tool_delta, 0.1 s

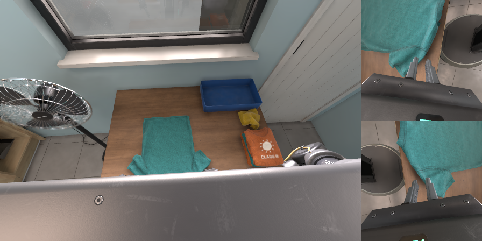R 110 798 105, -40 85 34, -14 -42 90, 20. L -227 799 82, 35 85 40, -1 43 -90, 20. Base. Camera 855, 0 88 48, 100 0 0

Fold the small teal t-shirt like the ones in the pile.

R499500499500500500500 L501499499500500500503 B500500500
